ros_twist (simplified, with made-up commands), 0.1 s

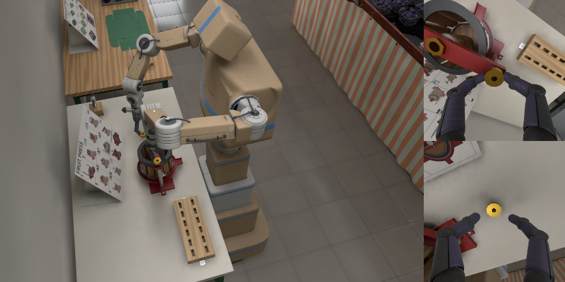R 393 -290 63, 0 0 -100, -50 -86 -1, 52, tips 0 -35 146, 0 34 146. L 359 73 230, 0 0 -100, -50 87 0, 29, tips 0 23 145, 0 -23 146. Base. Camera 419 1066 1537, -19 -61 -77, -96 28 1

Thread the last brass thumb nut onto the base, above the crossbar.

right_twist: {linear: {x: 0.000, y: 0.005, z: 0.000}, angular: {x: 0.00, y: 0.00, z: 0.00}}
right_gripper: {position: 0.053}
right_thumb: {thumb_x: 0.000, thumb_y: 0.000, thumb_z: 0.000}
right_index: {index_x: 0.000, index_y: 0.000, index_z: 0.000}
left_twist: {linear: {x: 0.000, y: 0.000, z: 0.000}, angular: {x: 0.00, y: 0.00, z: 0.00}}
left_gripper: {position: 0.014}
left_thumb: {thumb_x: 0.000, thumb_y: 0.000, thumb_z: 0.000}
left_index: {index_x: 0.000, index_y: 0.000, index_z: 0.000}
cmd_vel: {linear: {x: 0.000, y: 0.000}, angular: {z: 0.00}}
